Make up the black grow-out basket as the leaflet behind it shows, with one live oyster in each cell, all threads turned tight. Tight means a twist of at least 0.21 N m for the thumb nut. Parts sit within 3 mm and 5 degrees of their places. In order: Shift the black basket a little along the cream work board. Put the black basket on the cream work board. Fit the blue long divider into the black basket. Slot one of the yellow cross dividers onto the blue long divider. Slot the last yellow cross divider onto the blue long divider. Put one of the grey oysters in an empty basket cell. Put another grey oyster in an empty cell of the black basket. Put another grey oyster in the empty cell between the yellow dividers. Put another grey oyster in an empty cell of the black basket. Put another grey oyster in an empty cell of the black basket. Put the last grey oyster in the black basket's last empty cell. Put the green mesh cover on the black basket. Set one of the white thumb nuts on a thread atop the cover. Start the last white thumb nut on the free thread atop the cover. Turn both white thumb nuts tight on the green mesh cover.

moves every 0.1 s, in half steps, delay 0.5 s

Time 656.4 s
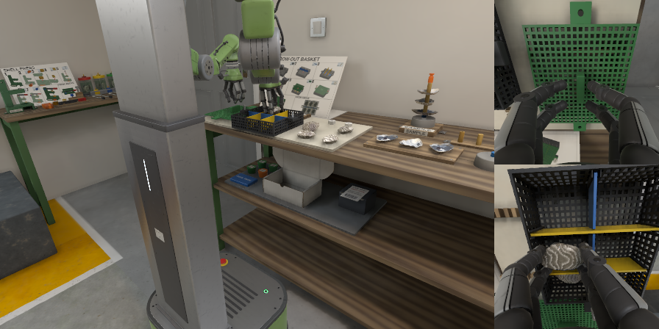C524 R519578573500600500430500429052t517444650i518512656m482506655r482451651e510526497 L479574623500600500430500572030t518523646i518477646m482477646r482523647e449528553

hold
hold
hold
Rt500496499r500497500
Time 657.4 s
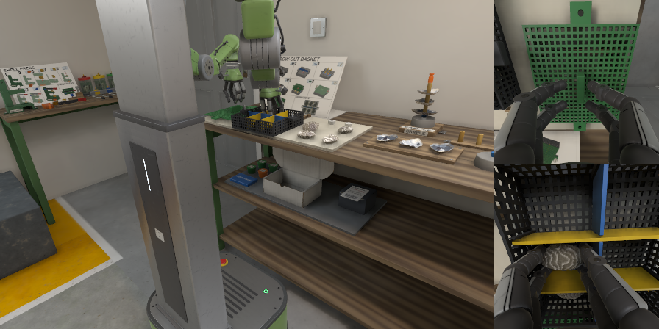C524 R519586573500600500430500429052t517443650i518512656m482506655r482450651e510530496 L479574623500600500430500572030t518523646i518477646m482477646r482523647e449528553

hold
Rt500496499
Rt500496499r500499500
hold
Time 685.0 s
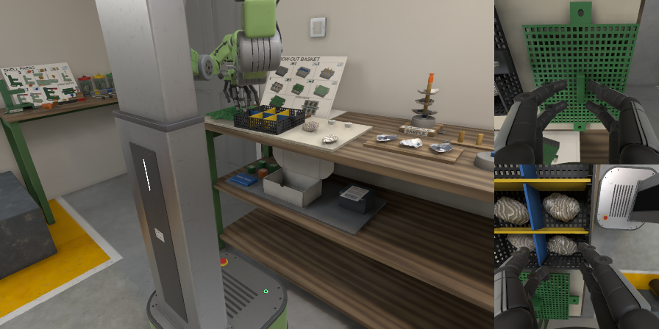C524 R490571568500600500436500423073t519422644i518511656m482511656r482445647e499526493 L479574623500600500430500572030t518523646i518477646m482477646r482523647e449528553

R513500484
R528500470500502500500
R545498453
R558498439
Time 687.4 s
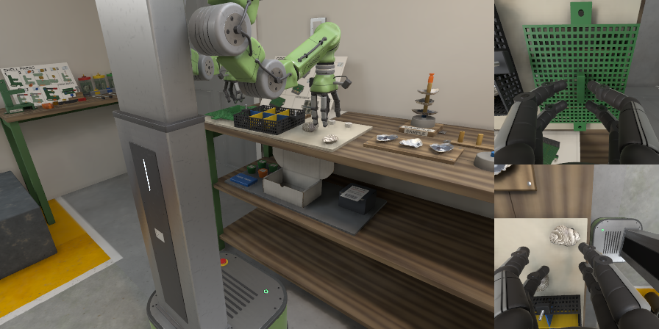C524 R559571500499600501432500427073t519422644i518511656m482511656r482446647e505528448 L479574623500600500430500572030t518523646i518477646m482477646r482523647e449528554

R499500498t500509502
Rt500511503r500493500
Rr500495500
Rt500504501
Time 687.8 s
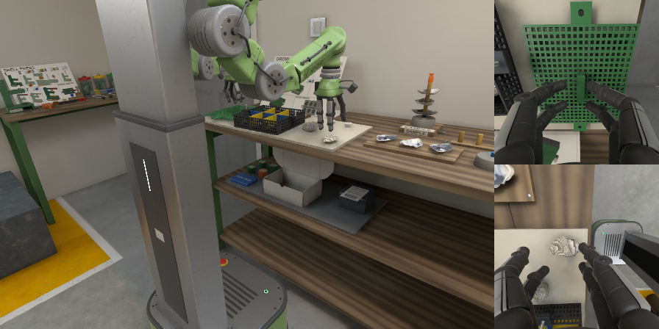C524 R562574497500600500431500427073t519422644i518511656m482511656r482446647e505529448 L479574623500600500430500572030t518523646i518477646m482477646r482523647e449528553

hold
Rt500501500
hold
hold
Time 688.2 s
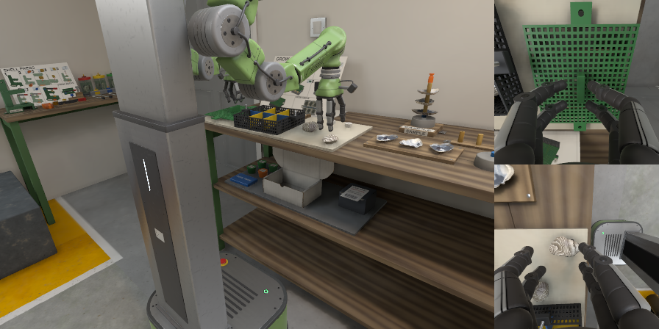C524 R562574497500600500431500427068t519427645i518511656m482511656r482440647e505529448 L479574623500600500430500572030t518523646i518477646m482477646r482523647e449528553

R500514500497498502500t500499500
R500528500495496506500
R500544500493496507500
R500550500493498505500t500498500
R500546500497498502500
R501536502
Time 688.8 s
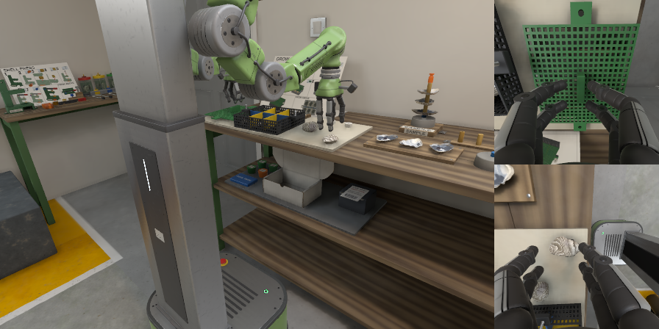C524 R562574497500600500432500427061t519434647i518511656m482511656r482436647e505529448 L479574623500600500430500572030t518523646i518477646m482477646r482523647e449528553

R505520504t500499500
R507506507
R506500505
hold
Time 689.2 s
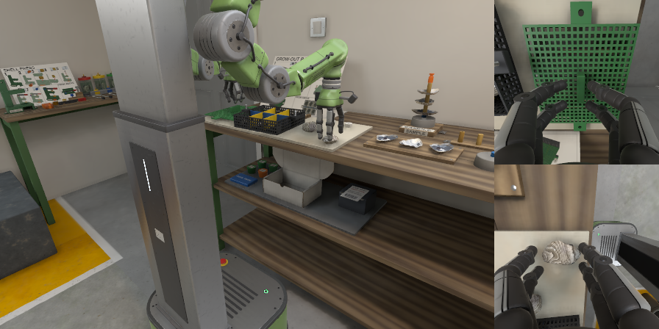C524 R562584498495600495433493426063t519432647i518511656m482511656r482436647e507531450 L479574623500600500430500572030t518523646i518477646m482477646r482523647e449528553

Rm500499500
hold
Rt500502500r500502500
Rt500505501r500503501
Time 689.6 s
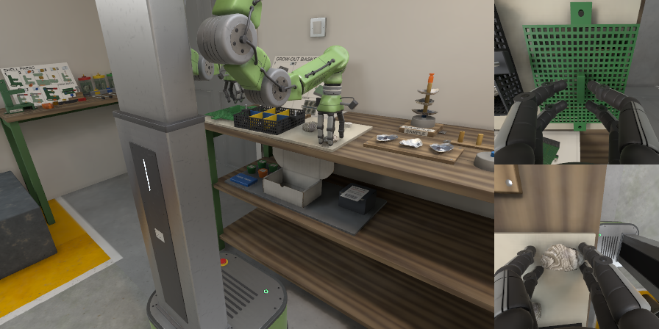C524 R563587499495600495434493425065t519430647i518511656m482511656r482436647e508534451 L479574623500600500430500572030t518523646i518477646m482477646r482523647e449528553

Rt500505501r500503501
Rt500505501r500503501
Rt500505501r500503501
Rt500505501r500503501
Rt500505501r500503501
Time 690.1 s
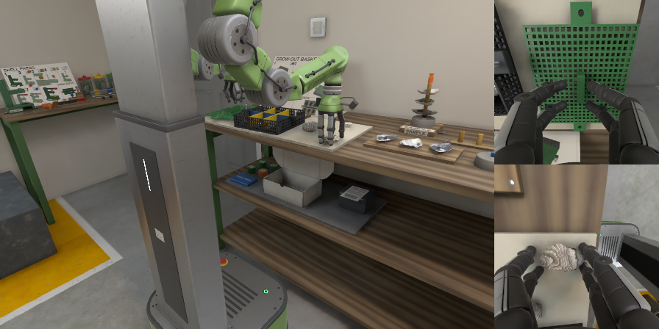C524 R563588499495600495434493425064t519431647i518511656m482511656r482436647e509534451 L479574623500600500430500572030t518523646i518477646m482477646r482523647e449528553

Rt500505501r500503501
Rt500505501r500503501
Rt500505501r500503501
Rt500505501r500503500
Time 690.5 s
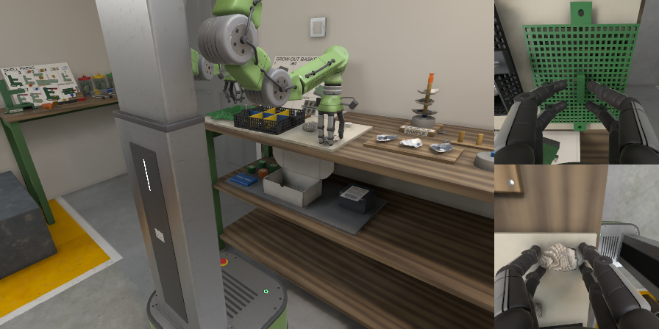C524 R563588499495600495434493425057t519438648i518511656m482511656r482440648e509534451 L479574623500600500430500572030t518523646i518477646m482477646r482523647e449528553

Rt500506501r500503500
Rt500506501r500503500
Rt500504500r500503500
Rm500497499r500503500
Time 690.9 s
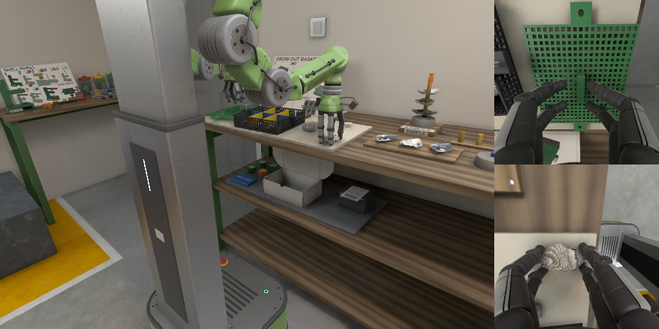C524 R563588499495600495434493425052t519443649i518511656m482511656r482443649e509534451 L479574623500600500430500572030t518523646i518477646m482477646r482523647e449528553

R499500498r500503500
Rt499501500r500503500
hold
hold
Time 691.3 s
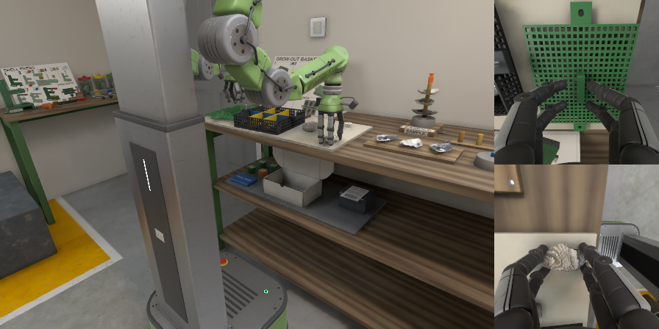C524 R563588499495600495434493425047t519448650i518511656m482513656r482447649e509534451 L479574623500600500430500572030t518523646i518477646m482477646r482523647e449528553

R499482498502500499500
R498462501503500498500
R497438507505500497500
R492422516504500495500
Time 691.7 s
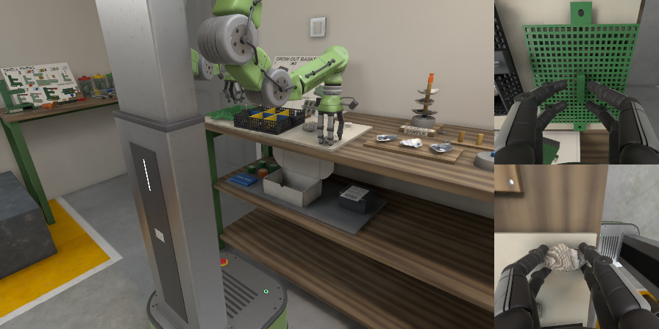C524 R563588499495600495434493425047t518449650i518511656m482513656r482449649e509534451 L479574623500600500430500572030t518523646i518477646m482477646r482523647e449528553

R480418544504500495500
R469428571505500497500
R461452594
R457476605
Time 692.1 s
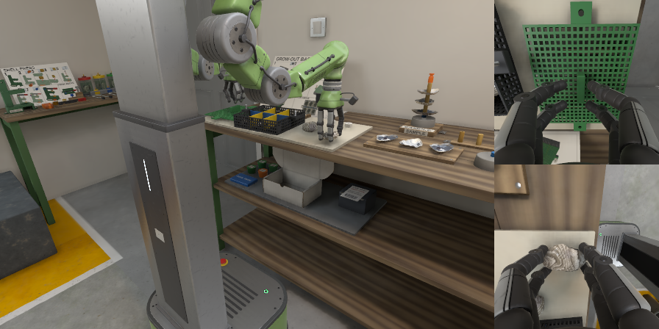C524 R563583500496600496434495425047t518448650i518511656m482513656r482449649e508533451 L479574623500600500430500572030t518523646i518477646m482477646r482523647e449528553

R456490610
R456498610
R453500610503500500500
R453498610
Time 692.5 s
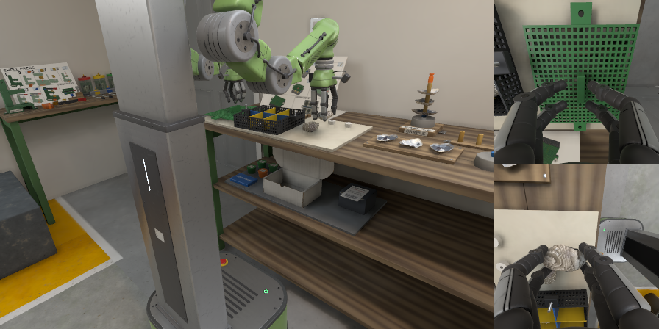C524 R558567511500600500434500425047t518448650i518511656m482513656r482449649e510526454 L479574622500600500430500572030t518523646i518477646m482477646r482523647e449528553

R454498608
R458500603e504486581
R465510586503498500500
R475522562
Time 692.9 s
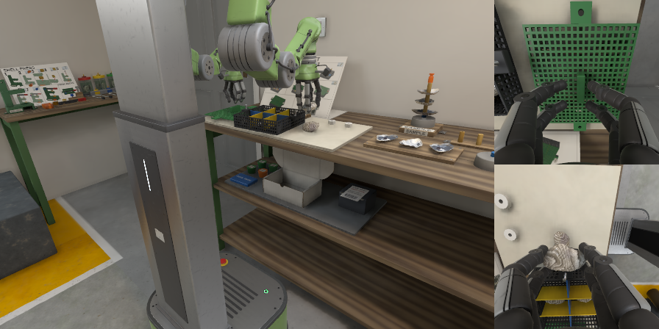C524 R549565535500600499434499425047t518448650i518511656m482513656r482449649e515525467 L479574623500600500430500572030t518523646i518477646m482477646r482523647e449528553

R488528531
R497526507
R502516496
hold
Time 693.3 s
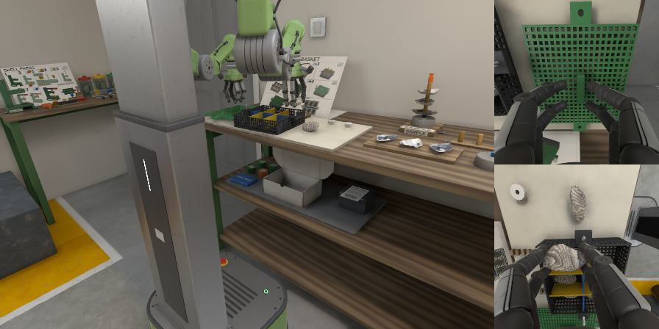C524 R539565558500600499434499425047t518448650i518511656m482513656r482449649e517523485 L479574623500600500430500572030t518523646i518477646m482477646r482523647e449528553

R500500497
R499500498502500499500
hold
hold
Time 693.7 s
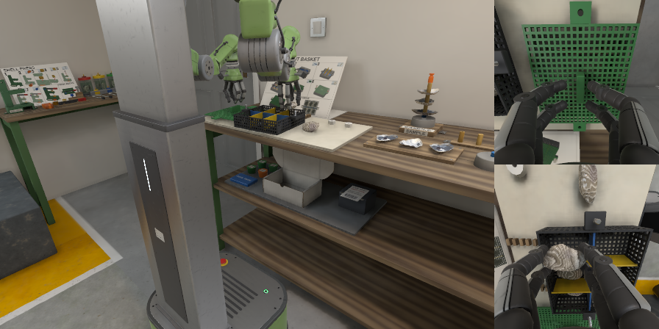C524 R537571564500600499435499424047t518448650i518511656m482513656r482449649e516524491 L479574623500600500430500572030t518523646i518477646m482477646r482523647e449528553

R495510496500502500500
R489522495
R490536497500502500500
R496544498
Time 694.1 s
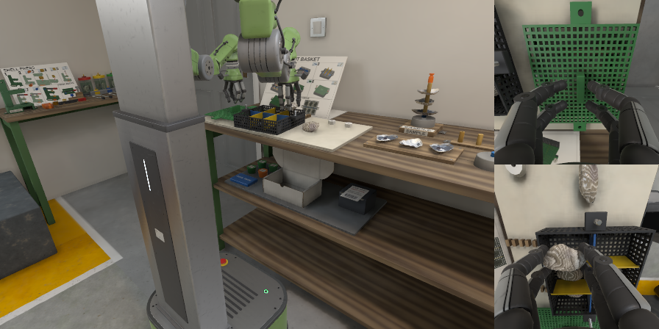C524 R537571564500600500434500425047t518448650i518511656m482513656r482449649e516525491 L479574623500600500430500572030t518523646i518477646m482477646r482523647e449528553

R500544497
R500540497
R499532496
R499522496m500498500
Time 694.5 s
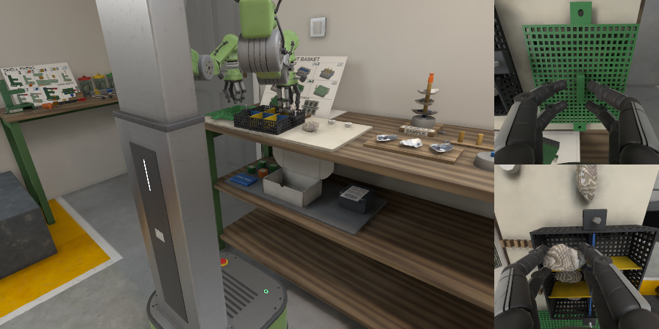C524 R535575564500600500434500425047t518448650i518511656m482513656r482449649e516526490 L479574623500600500430500572030t518523646i518477646m482477646r482523647e449528553

R499512496
hold
hold
hold
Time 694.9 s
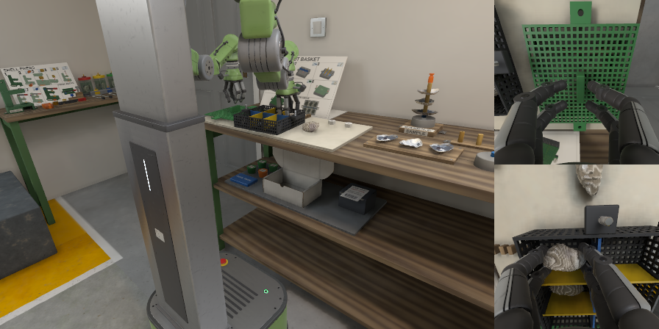C524 R535584564500600500433500425047t518448650i518511656m482512656r482449649e515530490 L479574623500600500430500572030t518523646i518477646m482477646r482523647e449528553

Rt500496499m500501500r500497500
Rm500501500
Rt500496499r500497500
Rt500496499m500500501r500497500
Rt500496499i500501500
Rt500496499
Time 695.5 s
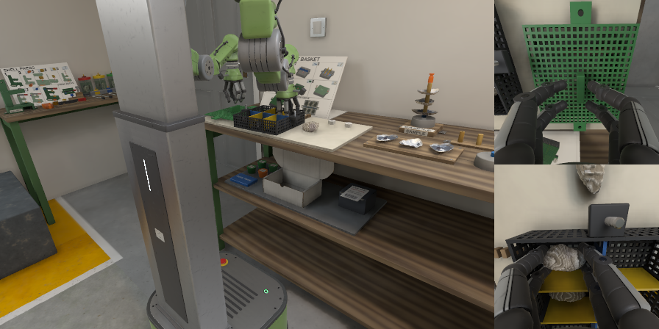C524 R535586564500600500433500425046t518448650i518510656m482513657r482449649e515531490 L479574623500600500430500572030t518523646i518477646m482477646r482523647e449528553

Ri500501500
Rt500498500
Ri500501500
Rt500499500
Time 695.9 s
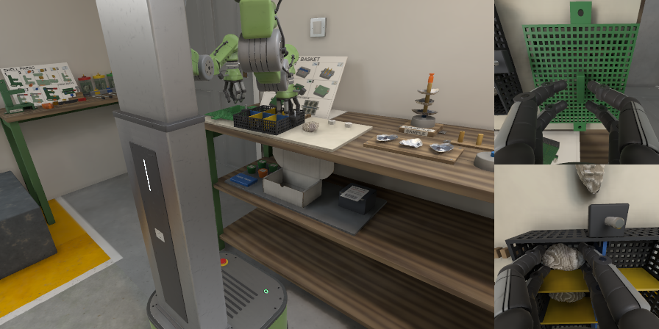C524 R535586564500600500433500425050t518443648i518510655m482514657r482447649e515531490 L479574623500600500430500572030t518523646i518477646m482477646r482523647e449528553

Rt500498500
Rt500497499
R499496496t500494499r500500499
R500488497t500492498r500501499
R499474498t500491498r500502499
R499458498t500490498i500503501r500501500
R500450497
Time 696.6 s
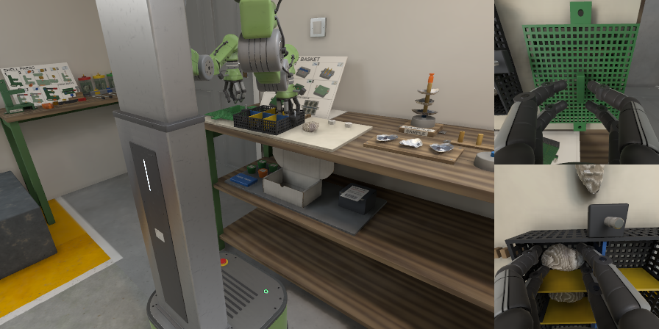C524 R535586564500600500433500425053t518439648i518508655m482513657r482445649e515531489 L479574623500600500430500572030t518523646i518477646m482477646r482523647e449528553

R502464499t500495499r500499501
Rt500498499
hold
R500498497t500498499
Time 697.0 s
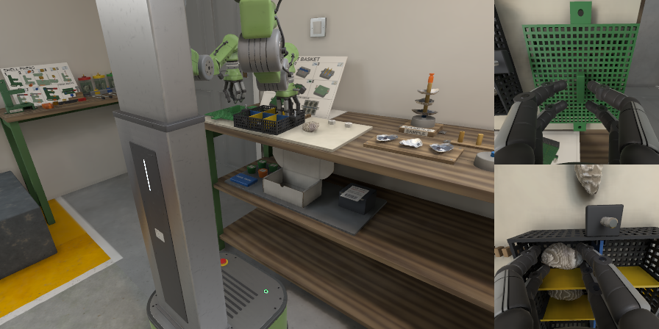C524 R535584564500600500433500425055t518436647i518507654m482513657r482446649e515531489 L479574623500600500430500572030t518523646i518477646m482477646r482523647e449528553

R500488497t500497499
R500472497
R502466499t500497499
R500470497r500499499
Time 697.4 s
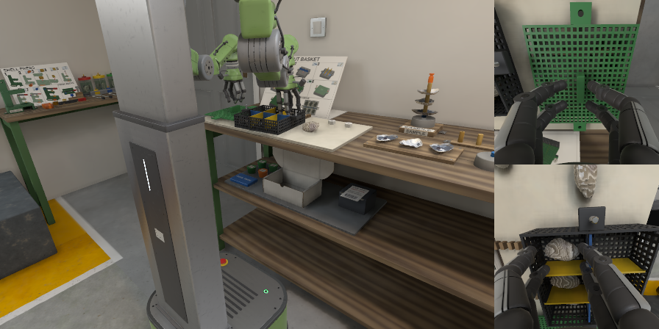C524 R535578564500600500433500425063t518431647i518510655m482513657r482446649e515528490 L479574623500600500430500572030t518523646i518477646m482477646r482523647e449528553

R500480497r500499498
R499490498
Rr500499498
hold
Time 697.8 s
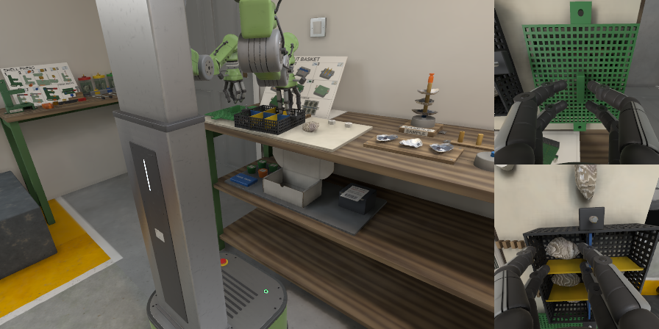C524 R535575564500600500433500425064t518429646i518510655m482513657r482446649e515527490 L479574623500600500430500572030t518523646i518477646m482477646r482523647e449528553

hold
R503488493500496500500
R506472491500492500500
R513472481500476500500
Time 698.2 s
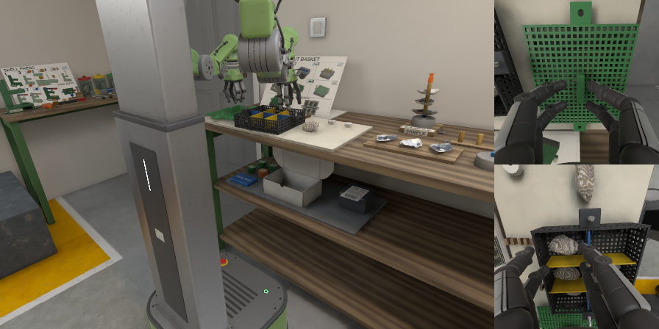C524 R535571564500600500433500425066t518428645i518510655m482513657r482445648e516525491 L479574623500600500430500572030t518523646i518477646m482477646r482523647e449528553

R522484469500456500500
R531494458500438500500
R538498451500428500500
R543498447500422500500
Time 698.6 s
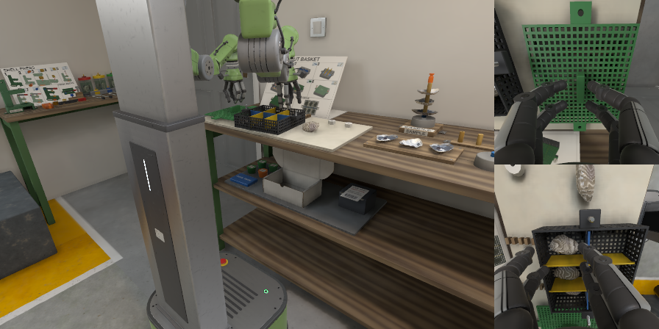C524 R535569564500600500435500424066t518428645i518510655m482513657r482445647e516525491 L479574623500600500430500572030t518523646i518477646m482477646r482523647e449528553

R543498447500420500500
R542500445500420500500
R541500447500420500500
R542500448499420498500
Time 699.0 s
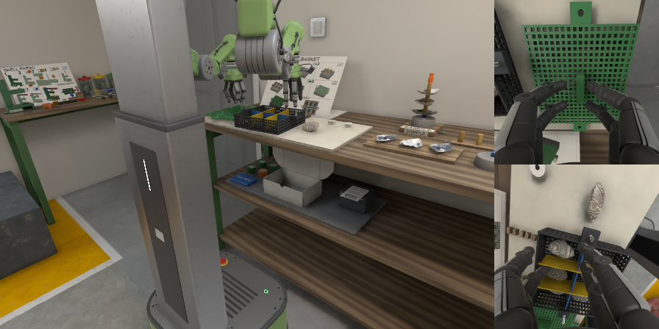C524 R541566557500600500465500406066t518428645i518510655m482513657r482445647e517522487 L479574623500600500430500572030t518523646i518477646m482477646r482523647e449528553

R540500449499422498500
R536512455499432498500
R527528466500448500500
R517536478498468501500
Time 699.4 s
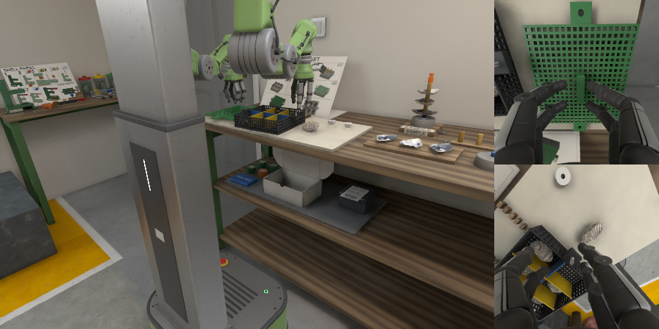C524 R550566546500600501523501403066t518428645i518510655m482513657r482445647e518520478 L479574623500600500430500572030t518523646i518477646m482477646r482523647e449528553

R505532489
R500520497
R499508498
R499500498502500499500
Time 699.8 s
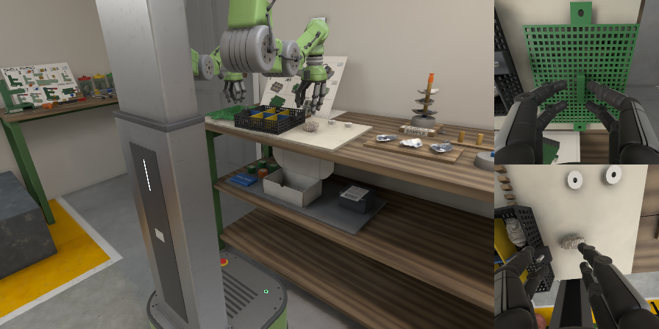C524 R558568536500600500569500427066t518428645i518510655m482513657r482445647e518518472 L479574623500600500430500572030t518523646i518477646m482477646r482523647e449528553

hold
hold
Rt500498499r500495500
Rt500503501r500493500
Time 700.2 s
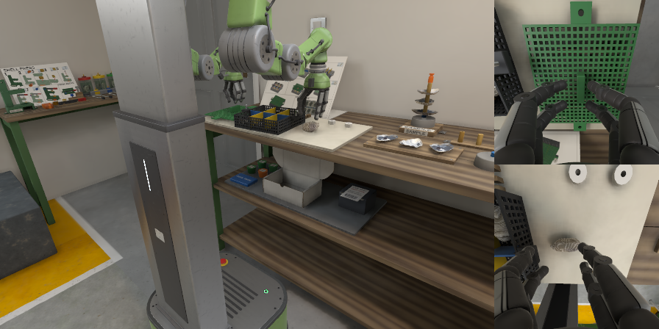C524 R560574535499600500575500434066t518428645i518510655m482513657r482445647e519521470 L479574623500600500430500572030t518523646i518477646m482477646r482523647e449528553

Rt500505501r500493500
Rt500506501r500495500
hold
hold
hold
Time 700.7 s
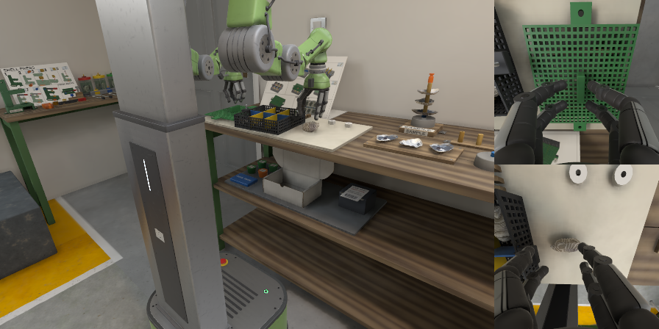C524 R559574535500600500575500434066t518428645i518510655m482513657r482444647e518521470 L479574623500600500430500572030t518523646i518477646m482477646r482523647e449528553

hold
hold
R499500498500512500500
R497500500500524500500
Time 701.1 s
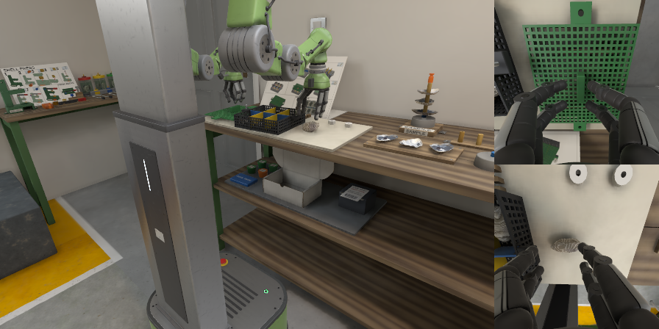C524 R559574535500600500575500434060t518434646i518510655m482513657r482436647e518521470 L479574623500600500430500572030t518523646i518477646m482477646r482523647e449528553

R496502498500540500500
R494502499500554500500
R493502500500566500500
R491502501500574500500
R491504501500580500500
R491504501500580500500
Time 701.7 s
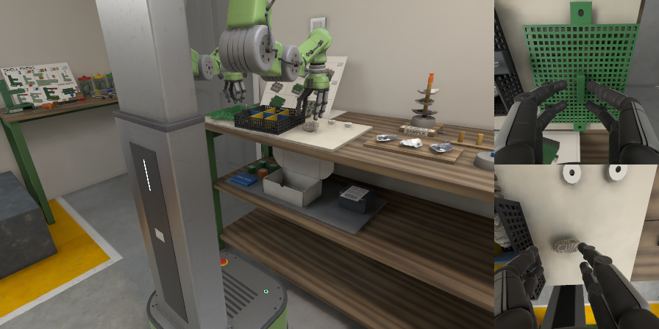C524 R559574535500600500567500426060t518434646i518510655m482513657r482436647e518521470 L479574623500600500430500572030t518523646i518477646m482477646r482523647e449528553

R491504501500580500500
R493504500500580500500
R493504500500578500500
R494506502500570500500
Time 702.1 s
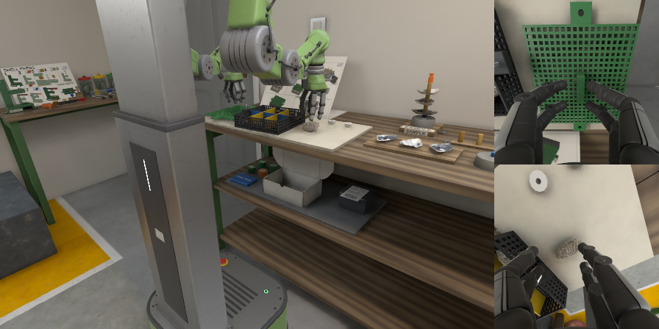C524 R558575535500600500523500403060t518434646i518510655m482513657r482436647e518524470 L479574623500600500430500572030t518523646i518477646m482477646r482523647e449528553

R496522508500546500500
R500538514500522500500
R508530519
R517510520
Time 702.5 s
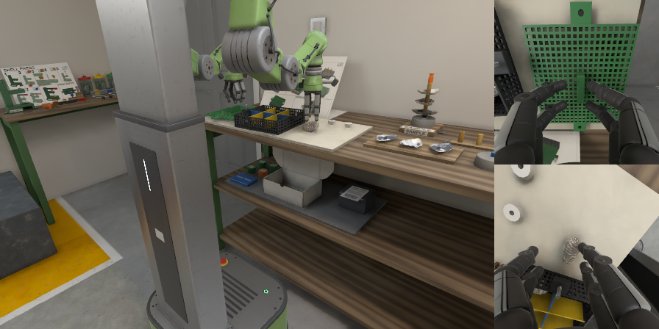C524 R556576536500600500465500406060t518434646i518510655m482513657r482436647e518528470 L479574623500600500430500572030t518523646i518477646m482477646r482523647e449528553

R520500518
R519500513
R520500511
R519500509
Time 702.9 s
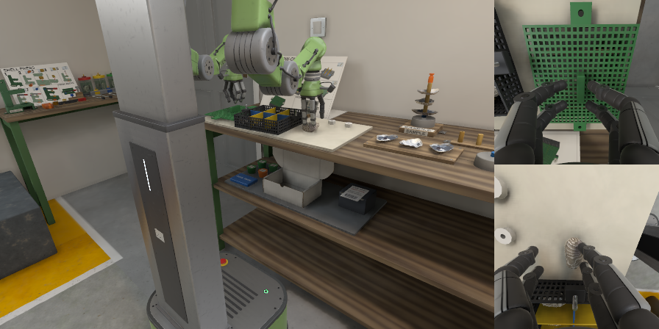C524 R556582539500600500439499421060t518434646i518510655m482513657r482436647e518531472 L479574623500600500430500572030t518523646i518477646m482477646r482523647e449528553

R511500505
R506500501i500499500m500498500
Rm500499500
Ri500499500
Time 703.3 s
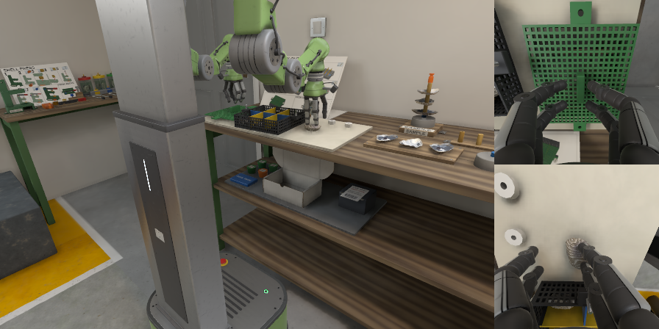C524 R560582543499600500439499421060t518434646i518510655m482514657r482436647e521531476 L479574623500600500430500572030t518523646i518477646m482477646r482523647e449528553

hold
hold
R509502489
R517502483
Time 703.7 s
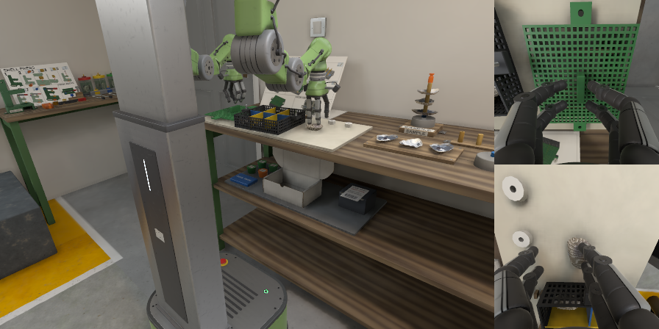C524 R562582544499600500439500420060t518434646i518510655m482515657r482436647e523530478 L479574623500600500430500572030t518523646i518477646m482477646r482523647e449528553

R523500477
R523498477m500499500
R517492483
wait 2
R499486496500508500500
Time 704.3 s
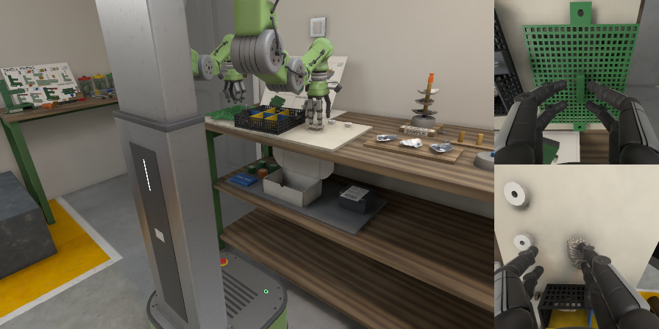C524 R563582543499600500439500420060t518434646i518510656m482515657r482436647e523530478 L479574623500600500430500572030t518523646i518477646m482477646r482523647e449528553

R498476494500516500500
R495480496499532498500
R489488498499546498500
R487490499500560500500
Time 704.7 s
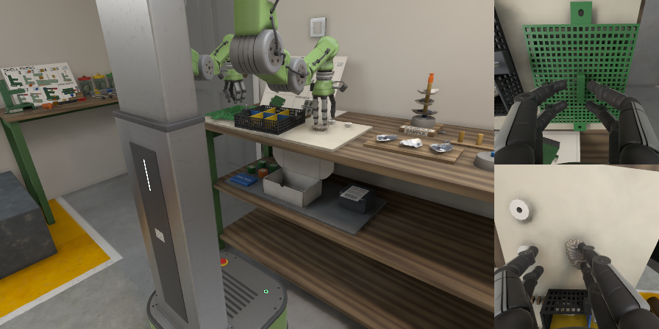C524 R567581540499600500439500420060t518434646i518510656m482514657r482436647e524530476 L479574623500600500430500572030t518523646i518477646m482477646r482523647e449528553

R484492499500568500500
R483492500500572500500
R483490500500572500500
R486490500500572500500
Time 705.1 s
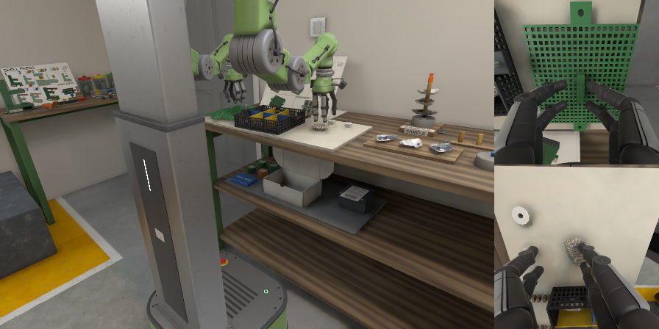C524 R567578539500600500430500429060t518434646i518510656m482514657r482436647e524529476 L479574623500600500430500572030t518523646i518477646m482477646r482523647e449528553

R486492500500568500500
R486494500501558502500
R490494500501548502500
R492494499500536500500
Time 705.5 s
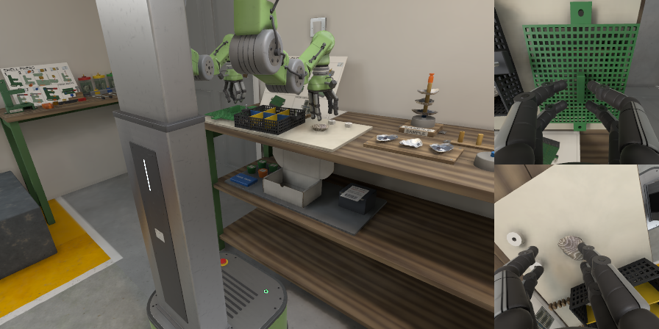C524 R564576540500600500405500469060t518434646i518510656m482514657r482436647e523531476 L479574623500600500430500572030t518523646i518477646m482477646r482523647e449528553

R494496499500522500500
R496496498500510500500
hold
R500500497
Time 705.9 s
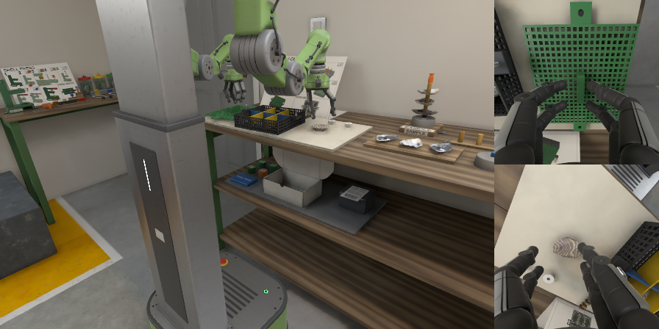C524 R561575540500600500401500513060t518434646i518510656m482514657r482436647e522533476 L479574623500600500430500572030t518523646i518477646m482477646r482523647e449528553

R500500497500500500500
hold
hold
R500504497501494502500
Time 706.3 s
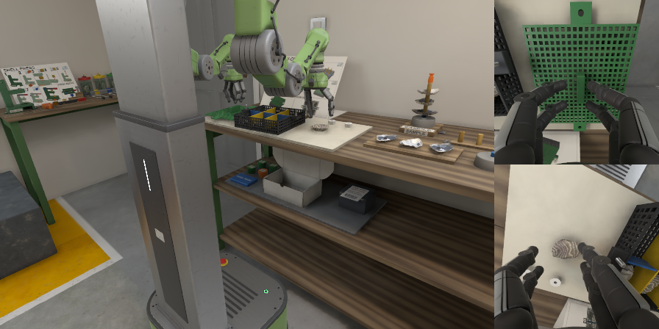C524 R559574540500600500407500536060t518434646i518510656m482514657r482436647e521533476 L479574623500600500430500572030t518523646i518477646m482477646r482523647e449528553

R500510497501488504500
R500518500502480506500
R500524500503476508500
R499536498503478508500
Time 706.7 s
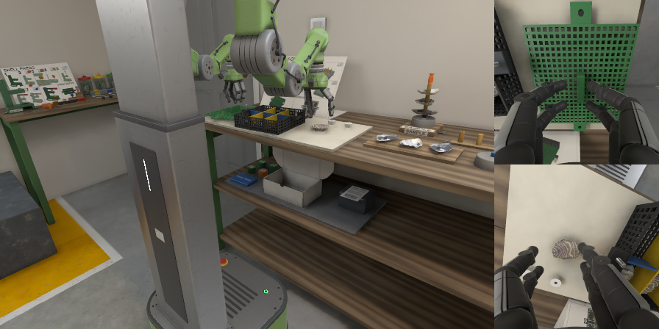C524 R559574540500600500407500536060t518434646i518510656m482514657r482436647e521533476 L479574623500600500430500572030t518523646i518477646m482477646r482523647e449528553

R500544497502484506500
R500542497
R503534498
R509520496502498499500
